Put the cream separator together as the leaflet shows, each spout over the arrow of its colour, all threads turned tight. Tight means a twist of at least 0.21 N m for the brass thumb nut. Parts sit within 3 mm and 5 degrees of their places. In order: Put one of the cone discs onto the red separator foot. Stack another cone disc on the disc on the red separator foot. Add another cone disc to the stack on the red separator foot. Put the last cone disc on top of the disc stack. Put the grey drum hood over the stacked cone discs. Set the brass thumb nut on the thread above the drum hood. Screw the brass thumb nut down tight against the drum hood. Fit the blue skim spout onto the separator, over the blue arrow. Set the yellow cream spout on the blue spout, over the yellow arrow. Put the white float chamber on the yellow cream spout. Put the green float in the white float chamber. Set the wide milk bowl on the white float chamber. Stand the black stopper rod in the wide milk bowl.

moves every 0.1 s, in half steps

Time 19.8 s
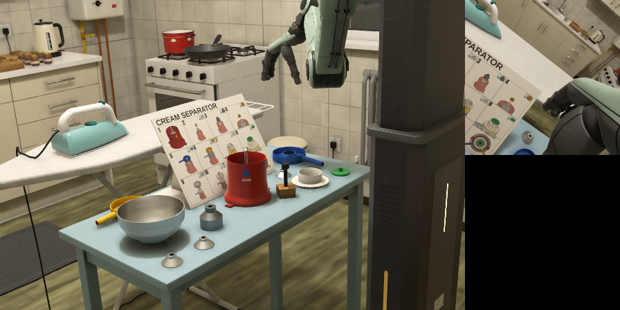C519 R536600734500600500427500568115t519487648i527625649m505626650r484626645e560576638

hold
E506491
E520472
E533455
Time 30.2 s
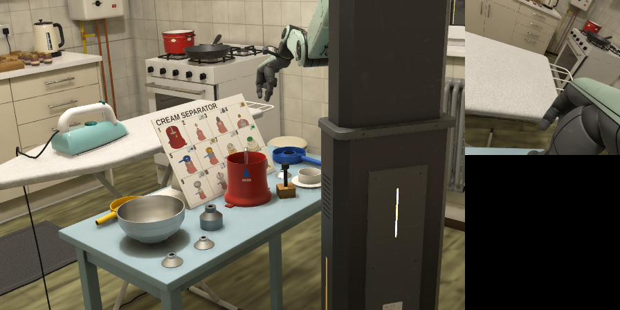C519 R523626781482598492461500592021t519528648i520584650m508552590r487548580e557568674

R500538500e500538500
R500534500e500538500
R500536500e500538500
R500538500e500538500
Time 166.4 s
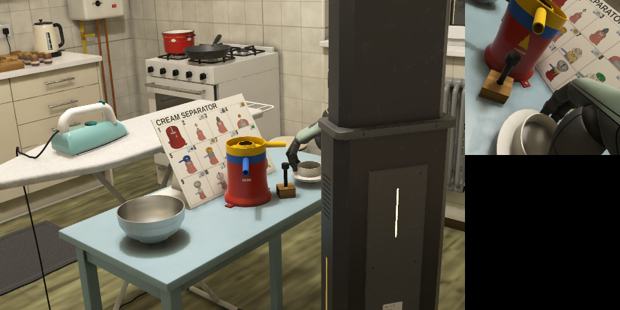C519 R555667704500600500403500522073t520510649i527603649m505602649r483596645e571580623

R478408512500512500500
R469406511500514500500
R464408509500516500500
R458410507499518502500
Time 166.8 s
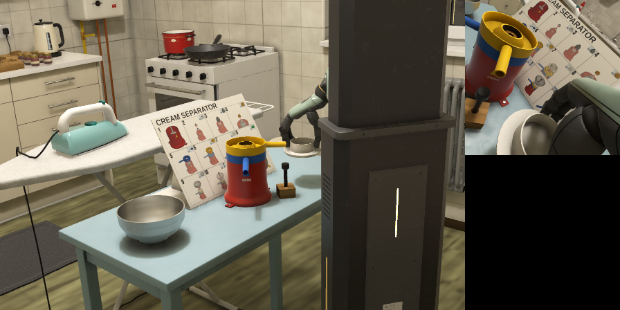C519 R550649706501600500405501531073t520510649i527603649m505602649r483596645e568582616

R451412499499520502500
R446416490500522500500
R438426477500520500500
R433434468499518502500
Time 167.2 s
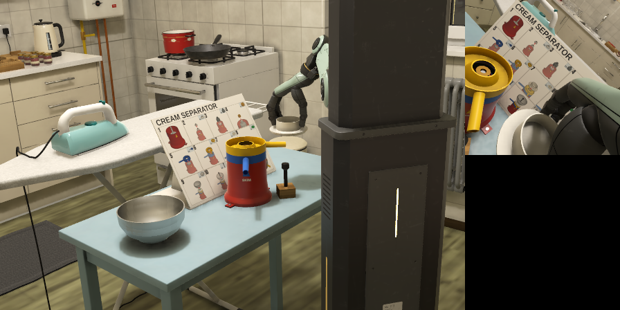C519 R537628704501600500412501547073t520510649i527603649m505602649r483596645e565584609

R427452457499518502500
R425470447499516502500
R423486440499510502500
R422500437500506500500
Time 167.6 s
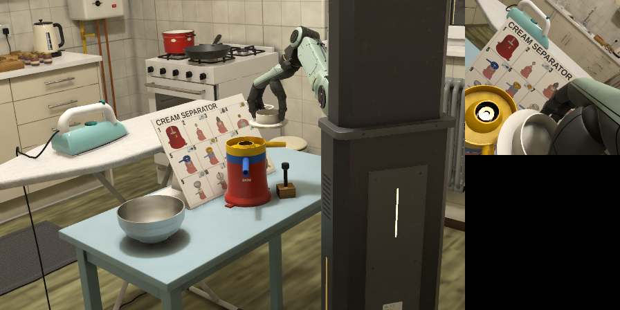C519 R520620692500600500418500557073t520510649i527603649m505602649r483596645e563586598

R426514439500506500500
R433522442499504502500
R448522453
R464518466
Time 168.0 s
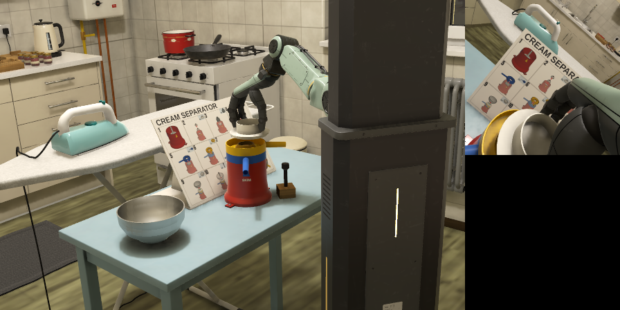C519 R506624680501600500420501560073t520510649i527603649m505602649r483596645e565586589

R481510483
hold
hold
hold
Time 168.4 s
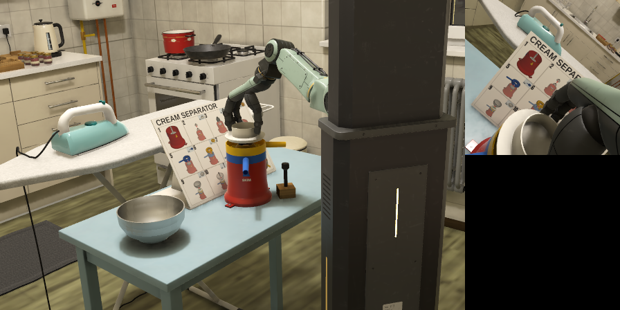C519 R503625678500600500420500560073t520510649i527603649m505602649r483596645e565586587

R501510498500502500500
R501520498
R500524500
R500520500
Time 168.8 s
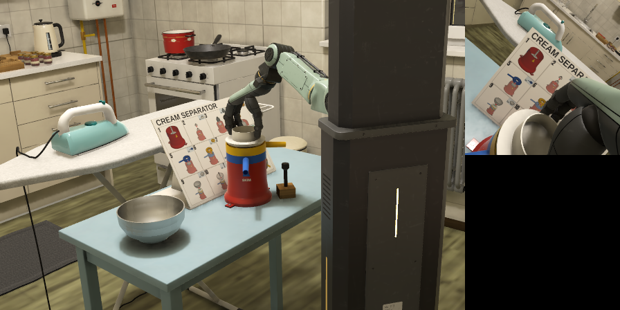C519 R503629677500600500420501560073t520510649i527603649m505602649r483596645e566586587

R500510500
hold
hold
hold
Rt500512500i499493500m501495500
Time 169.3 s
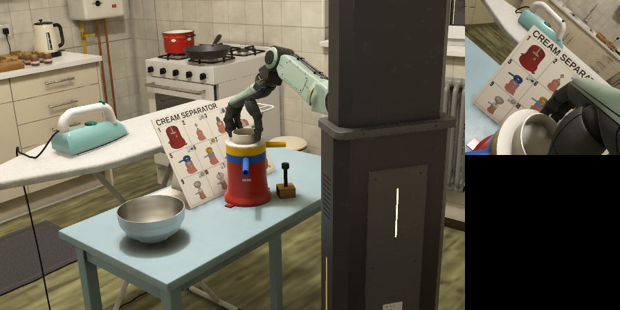C519 R503630677500600500420500560073t520510649i527603649m505602649r483596645e566586586

Rt500504500i500498500m500498500
R502498501t500499500i500501500m500501500
R500496500r500501500
R500496500i500501500m500501500r500502500
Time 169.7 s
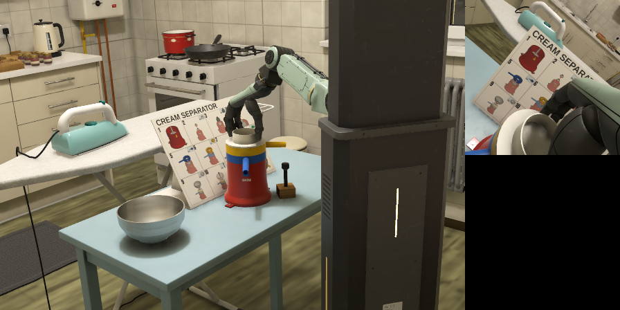C519 R503630677500600500420500560077t520508649i527604649m505603650r483596645e566586586

R500496500t500499500i500501500m500501500
R500490500t500497500i500503500m500503500r500504500
R500482500t500493500i500506500m500506500r500509500
R500470500t500491500i500508500m500509500r500515500
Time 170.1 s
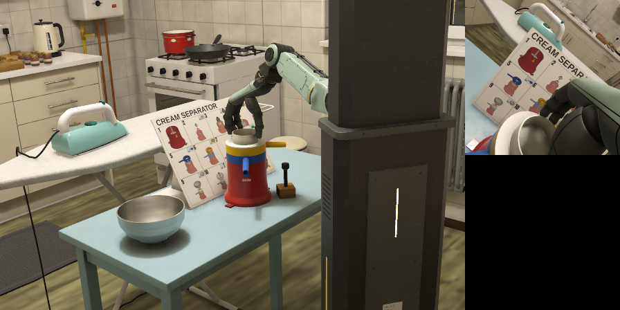C519 R503628677500600500420500560083t520505649i527608650m505607650r483602645e566586587

R500460500r500513500
R500462500t500497500
R500470500
R500484500
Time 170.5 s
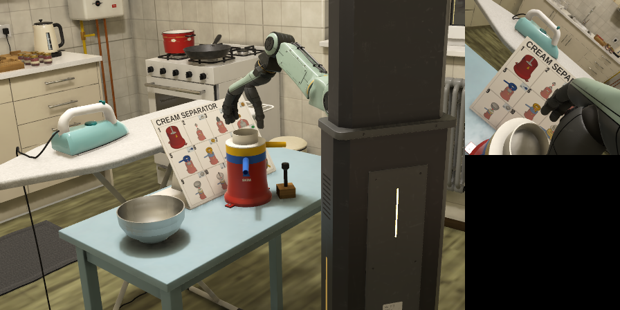C519 R503620677500600500420500560096t519498649i527613650m505613650r483614645e565586588

hold
R500500500
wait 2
Rt500499500i500502501m500501500r501498500
Rt500495500i501506501m501504501r500480497
Rt500492499i502508500m502508500r501446477
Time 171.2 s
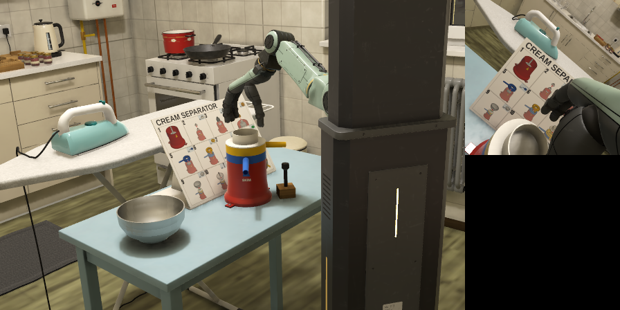C519 R503619677500600500420500560100t519496649i528617650m505615650r484608645e565586589

Rt500491499i503508499m503510500r503439448
Ri502506499m502508500r503462442
Rt500497499r502488465
hold
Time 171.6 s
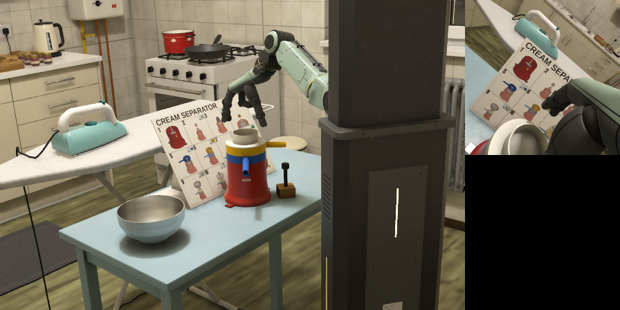C519 R503619677500600500420500560115t519488648i530625649m508625650r486548585e565586589

Rr500500494
R502500501t500506501i500499500m500499499
R514496508t500510502i500496501m500495500
R530490517t500512501i501493500m500492500
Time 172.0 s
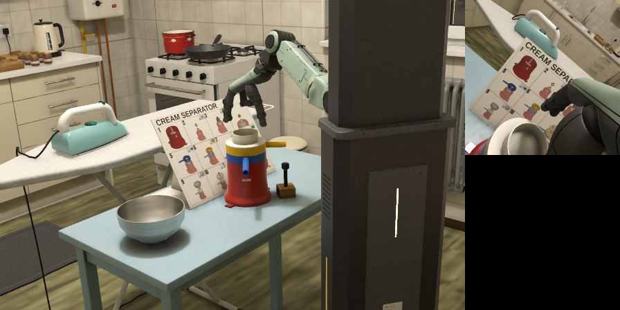C519 R505619678500600500420500560110t519493648i530620651m508624650r486548580e565586589

R551486530500502500500t500511500i501493499m500490500
R567484541500504500500t500511500i500493499m500489500
R580490548500504500500t500510500i500493499m500489500
R584502548500504500500t500511500i500492500m500489500
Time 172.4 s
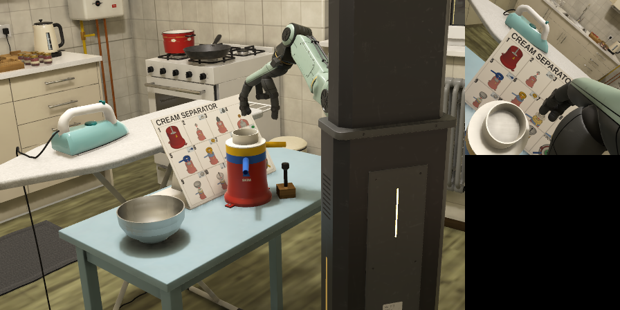C519 R519616686500600500422500562084t519507649i531611650m508610650r486548579e564586592

R584516548501504498500t500511500i500490500m500489500
R584524548501506498500t500510500i500490500m500490500
R581534544501508498500t500509500i500489500m500490500
R577542543501508498500t500508500i500489500m500489500
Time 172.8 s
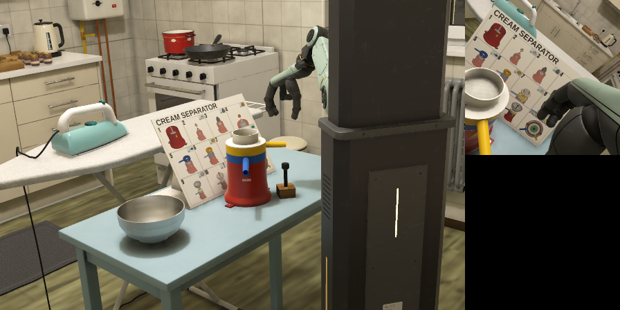C519 R537621697499600500424500565058t519520649i531598650m508597650r486548579e565586598

R575550540501510498500t500508500i500489500m500489500
R575556540501514498500t500508500i500489500m500489500
R571558538501514498500t500502500i500494500m500495500
R568562535501514498500t500503500i500495500m500496500
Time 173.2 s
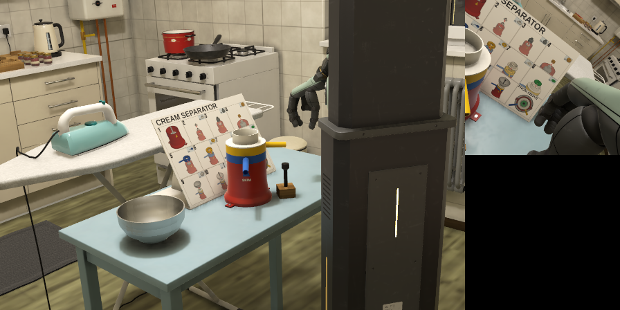C519 R554633706499600500430500572037t519528649i531584650m508584650r486548579e567585603

R565564536501516498500i500498500
R565566536501516498500t501507499i500496499m500496499r500500498
R565566536501516498500t500501500i500499500m501499500r500500501
R566566534501514498500r500500501
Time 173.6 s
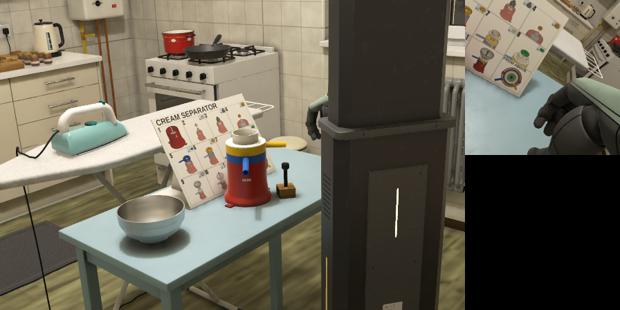C519 R569648714499600499439500580029t520532648i531581650m508581649r486548579e570584610

R566560534503512499500m500501500
R562554534503510499500
R551542528
R538526522501502498500
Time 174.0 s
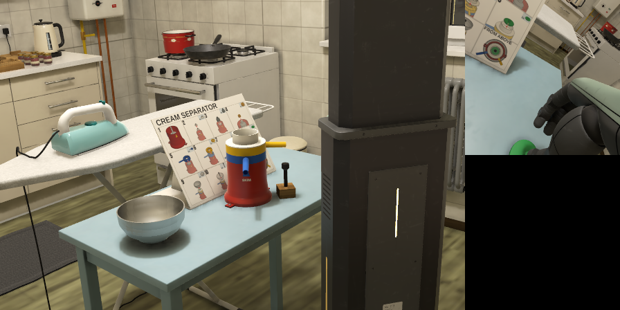C519 R583660721499600500445500583032t519530649i531582650m508581650r486548580e576580620

R519512512
hold
R498498499
hold
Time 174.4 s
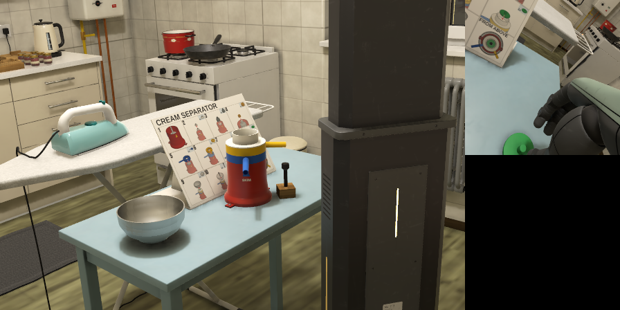C519 R585661722499600500445500584032t519530649i531582650m508582650r486548580e578579623

R500502500
R500514500
R500528500
R500544500
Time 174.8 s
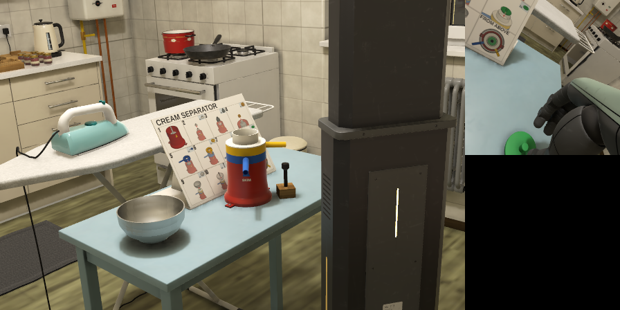C519 R585665722500600500445500584032t519530649i531582650m508582650r486548580e578579624

R500556500t500503500i500498500m500499500
R500552500t500506500i500494500m500496500
R500540500
R500520500t500505500i500494500m500496500
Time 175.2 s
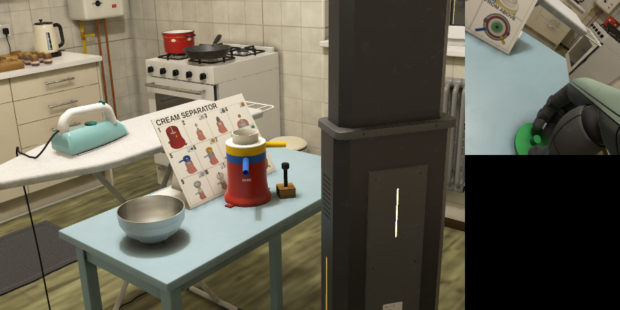C519 R585675722499600500445500584025t520534649i531578650m508579650r486548580e580576630

Rm500496500
R501500498501500498500t500503499i500498499m500499500r500500499
R501500498t500507498i500496499m500497499r500500497
Rt500501500i500501500m500498500r501500500
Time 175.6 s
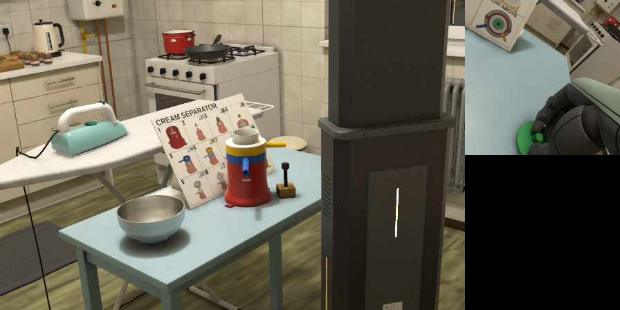C519 R585676722500600500445500584015t520540648i531573649m508575649r486548579e580576630

Rt500501500i500499500m500499500r500500501
Rt500499501i500499501m500499501
Rt500503500i500496500m500496500
Ri500495500
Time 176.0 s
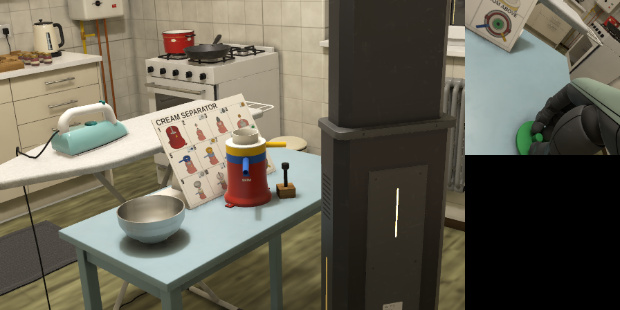C519 R585676722500600500445500584012t520541648i531571650m508573650r486548580e580576630

Rt500504500i500494500m500495500
Ri500495500m500496500
Rt500498500i500499499m500496500
Rt500501499i500498499m500500499
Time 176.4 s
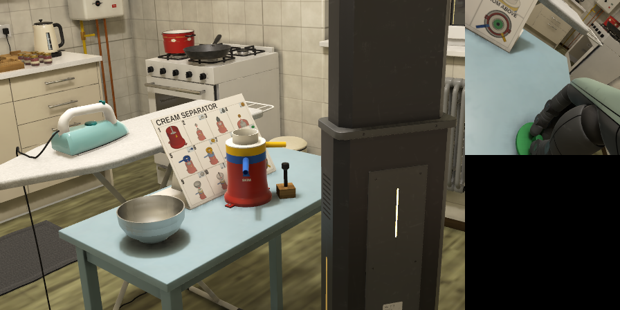C519 R585676722500600500445500584005t519543649i531566650m508568650r486548580e580576630

Rt501506498i499497499m500499499r500500499
Rr500500496
R500496500
R496482498r500500496
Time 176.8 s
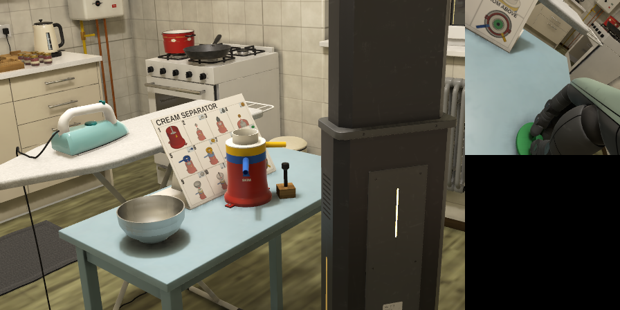C519 R585676722500600500445500584004t520544648i531566650m508568649r486549576e580576629

R491464496m500498499r500500497
R477452488500498500500r500500497
R463446480500496500500t500505499i499496499r500501497
R452444476t500507499m500497499r500501497
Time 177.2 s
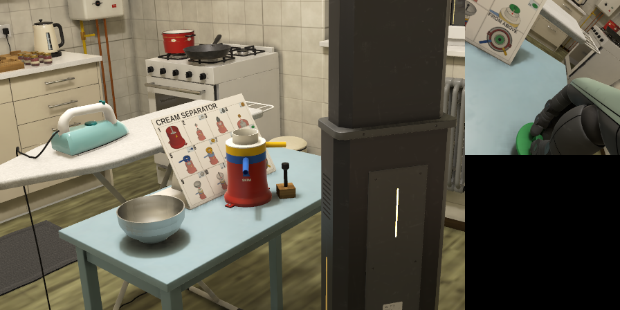C519 R581666720501600500444500583004t520544648i531566650m508568649r486549572e576580620

R445438471499496502500t501507498r500501497
R439432468499494502500r500501497
R436426467500494500500
R433424463500492500500
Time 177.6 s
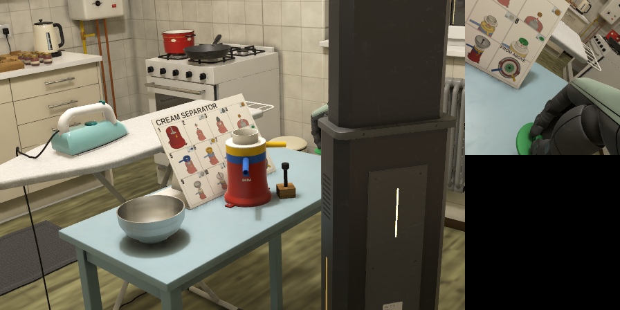C519 R568651713501600501441500581004t519544648i531566650m508568649r486550569e569584608

R431424463497490501500i499496498r500501499
R429426462497490501500
R429428462499490502500
R427428461499488502500
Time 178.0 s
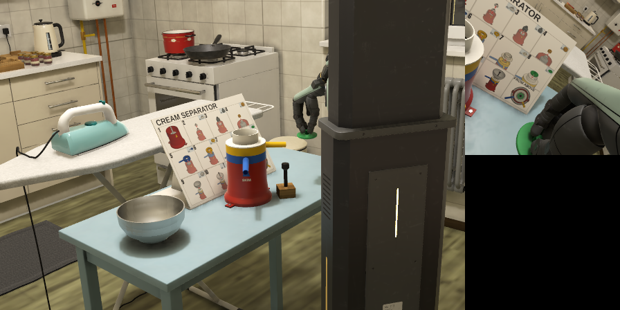C519 R554636705501600500436500577003t519544648i530566650m508568649r486551568e566586599

R425432460499486502500
R423436457497486501500
R419440456497486501500
R415450454498486504500
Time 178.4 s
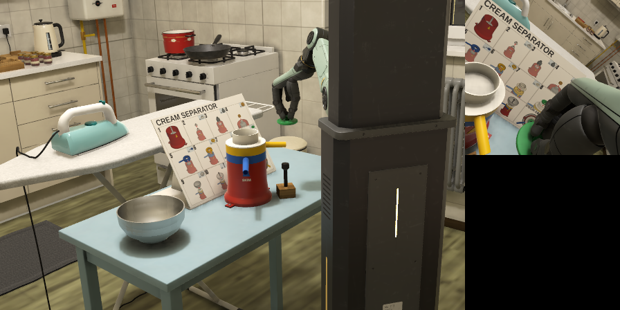C519 R535620695501600501428501570003t519544648i530566650m508568649r486551568e564586594

R410464450498486504500
R407478448499488502500
R409498449499490502500
R414516451497490501500
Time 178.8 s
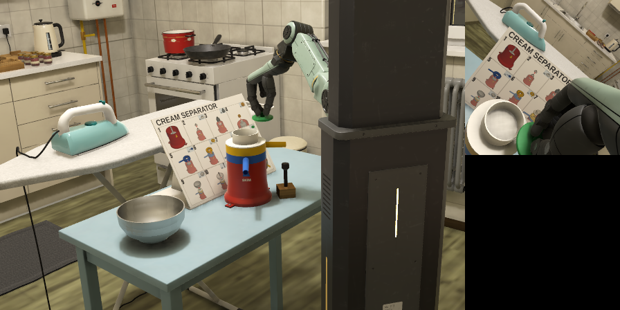C519 R515615683501600500422500563003t519544648i530566650m508568649r486551568e564586590

R431522463
R454520475499496502500
R477512488
hold
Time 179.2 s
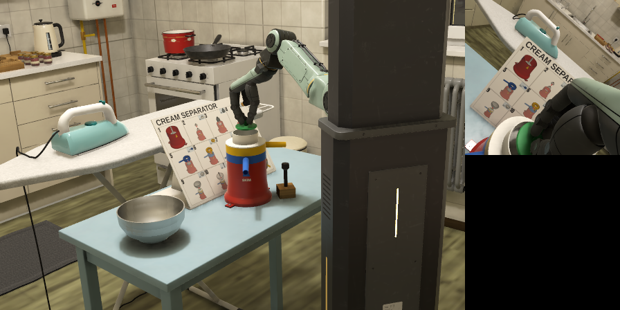C519 R505619677501600500420501560003t519544648i530566650m508568649r486551568e565586588

R500500500
hold
R500502500
R497510501
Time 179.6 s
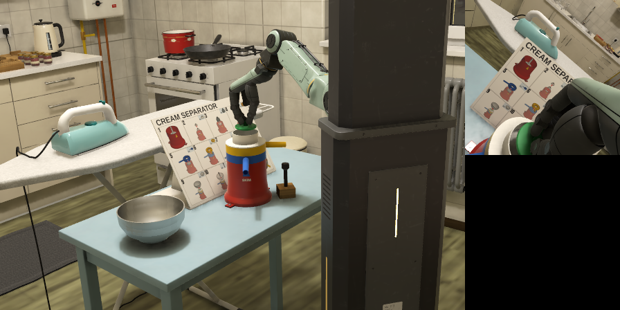C519 R504619677500600500420500560003t519544648i530566650m508568649r486551568e565586588

R496520500
R497522501
R499522502
R500524500
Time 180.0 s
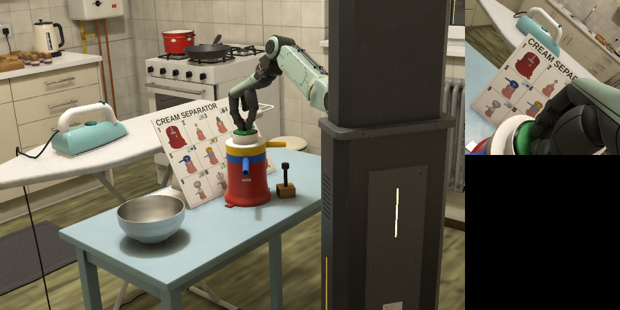C519 R504623677500600500420501560003t519544648i530566650m508568649r486551568e565586587

R500526500
R500524500
R500520500
hold
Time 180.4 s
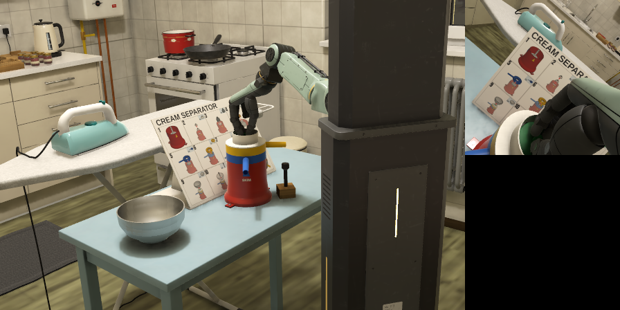C519 R504629677500600499420501560003t519544648i530566650m508568649r486551568e566586586

hold
hold
R500500500502500501500i500497499
R501500498504500506500t501503499i500499499m500498499
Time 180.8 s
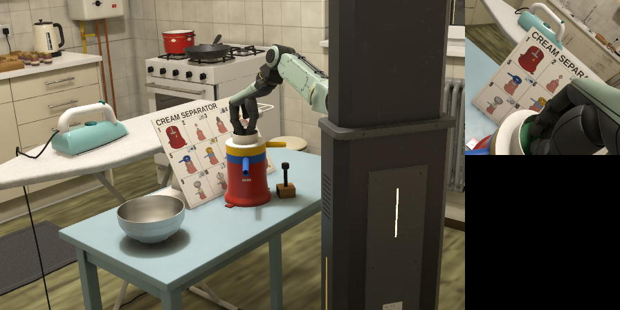C519 R504629678499600501420499560003t519544648i531566650m508568649r486551568e566586586

R503498497505500509500t500499500i499500500m500501500
R503498497507500509500i499501500
R503498499506500507500i500501500m500501500
R501498498503500503500t500499500i500501500m500501500
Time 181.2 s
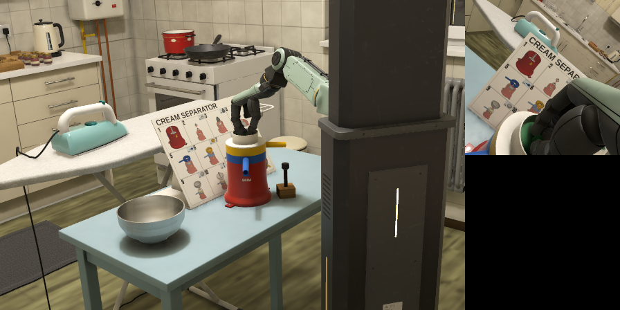C519 R504629677494600505420492560006t519543648i530567650m508569650r486551568e568586582

R500494500t500498500i500502500m500502500
R499482502497500497500t500498500i500502500m500503500
R494470500493500491500i500503500m500502500r500499502
R479466487493500491500i500503500r500498506
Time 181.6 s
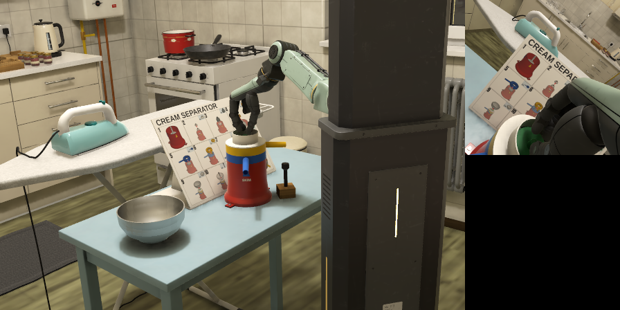C519 R503624677497600502420497560011t519541648i530570650m508572650r486551569e567586584

R463468469494500493500t500499500i500503500m500501500r500499506
R446472452t500495500i500506500m500505500r500499507
R435476438t500492500i500508500m500508500r500499506
R431484432t500489500i500510500m500510500
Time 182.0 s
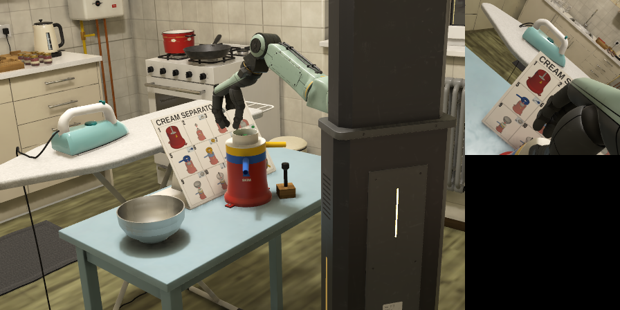C519 R491618665500600500420500560024t519535648i530578650m508578649r486549578e567586585

R427490431t500491500i500508500m500508500r500500503
R425498430
R425506430r500500501
R427520431
